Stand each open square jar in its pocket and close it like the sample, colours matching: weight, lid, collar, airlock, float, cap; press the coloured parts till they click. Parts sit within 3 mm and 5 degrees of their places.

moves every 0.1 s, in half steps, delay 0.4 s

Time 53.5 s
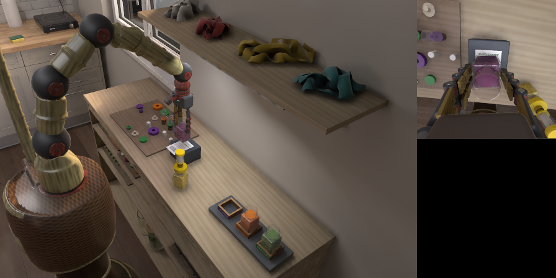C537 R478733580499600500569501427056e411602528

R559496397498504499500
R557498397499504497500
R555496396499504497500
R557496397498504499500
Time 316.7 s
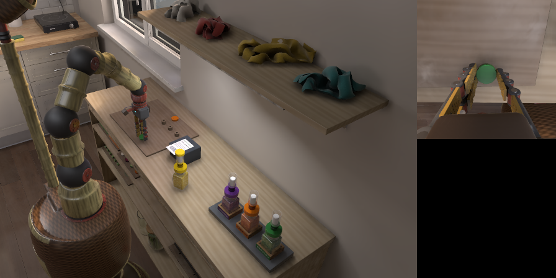C537 R422765610500600500561500421039e392630533

R523430470
R526436465
R532442460
R536450455
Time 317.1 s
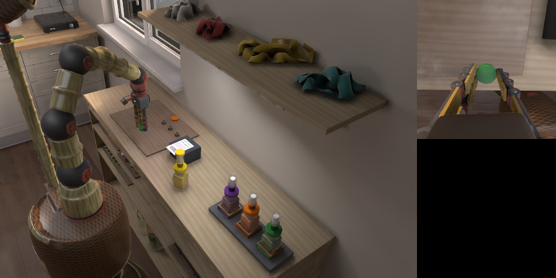C537 R424749608500600500561500421039e390626524

R541456452
R545462447
R549466440
R553472435
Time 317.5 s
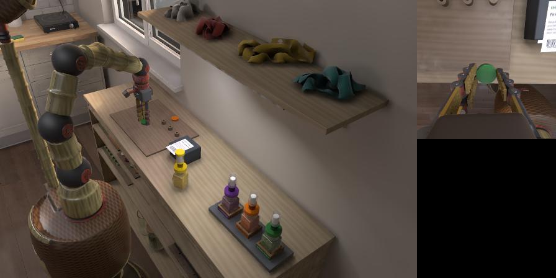C537 R430736602500600500561500421039e388623516

R562474426
R572476416
R578476410
R579476408
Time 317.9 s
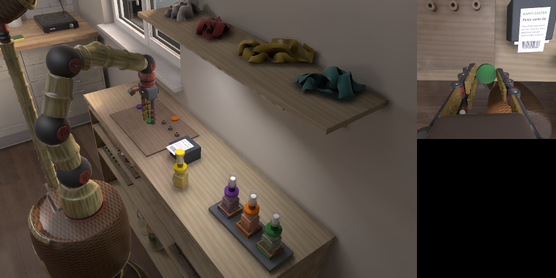C537 R439729592499600500561501421039e386621509

R577476407
R577476407499500497500
R579478408
R579478408
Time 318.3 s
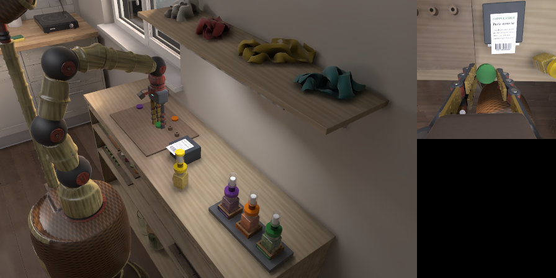C537 R452724576499600501561501421039e385620503

R579480408
R579480408
R579482408
R581484409
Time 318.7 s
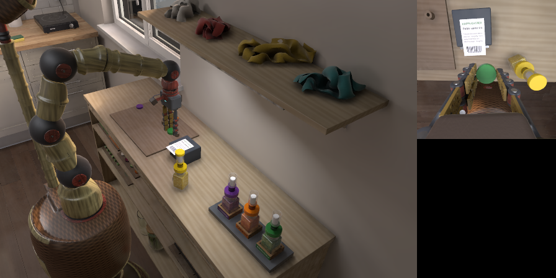C537 R468720558499600501561501421039e386619501

R581486409
R579488406
R579490406
R579492406
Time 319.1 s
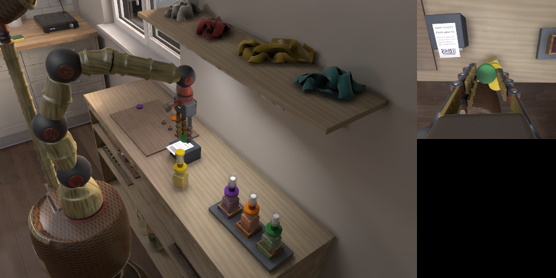C537 R484716540499600501561501421039e391620500

R579496408
R580498411
R580498411
R578500410
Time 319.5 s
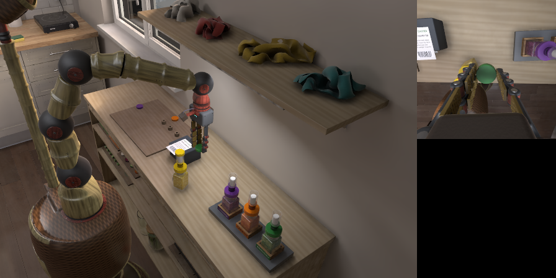C537 R500714521499600501561501421039e401621500

R575502413
R572502416
R571500418
R571500420
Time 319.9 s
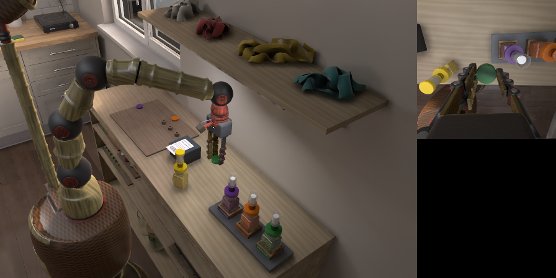C537 R516714503499600501561501421039e414624497

R569500419
R568500421
R566502421
R566500423
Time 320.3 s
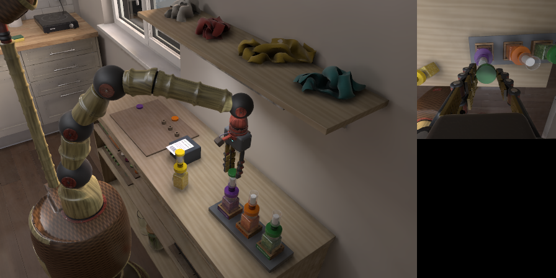C537 R532714485499600501561501421039e428630491

R565500425
R562500428
R553500435499500497500
R543500445
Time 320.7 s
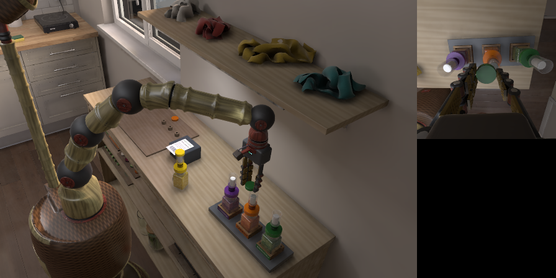C537 R546715469499600500561501421039e443639484

R533498458
R525498468
R518498477
R509498484
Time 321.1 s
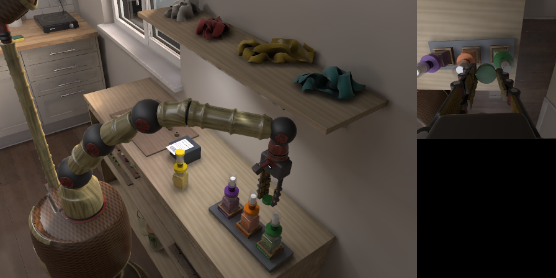C537 R559716454499600500561501421039e457651477

hold
R498496499
hold
hold
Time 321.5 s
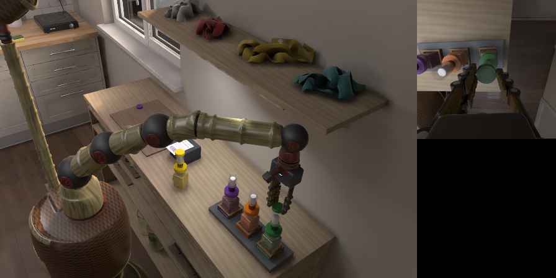C537 R566716446500600500561500420039e465661472

hold
hold
R493496502
R492496504
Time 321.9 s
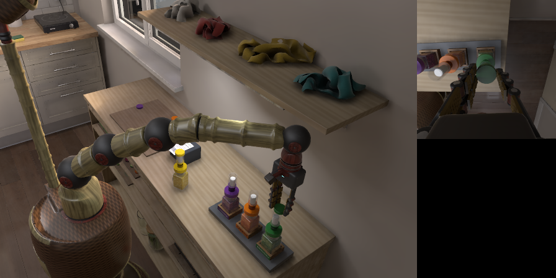C537 R567716445500600500561500421039e466662471

R492494506
R492496504
hold
hold
